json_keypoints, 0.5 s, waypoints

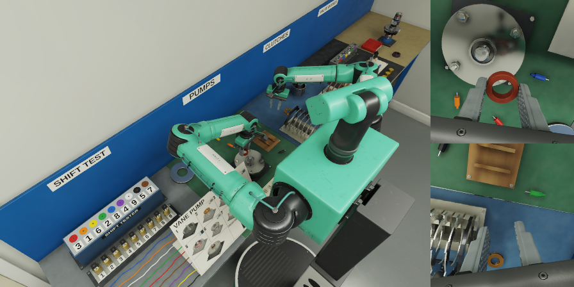R 558 -438 200, 0 0 -100, 92 40 0, 32. L 474 -104 177, 0 1 -100, -14 99 1, 39. Base. Camera -68 572 1273, 47 -42 -77, -69 -73 -2
{"right": {"points": [557.6, -438.4, 319.9, 533.8, -448.3, 199.8, 581.2, -427.6, 199.9]}, "left": {"points": [474.6, -105.3, 297.2, 470.3, -75.3, 177.4, 478.3, -133.4, 176.9]}, "base": [0.0, 0.0, 0.000]}

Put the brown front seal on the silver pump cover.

{"right": {"points": [557.8, -438.0, 319.6, 534.0, -447.9, 199.6, 581.4, -427.2, 199.6]}, "left": {"points": [462.9, -145.3, 242.2, 458.5, -120.5, 122.3, 467.8, -168.5, 122.0]}, "base": [0.0, -0.2, 0.000]}
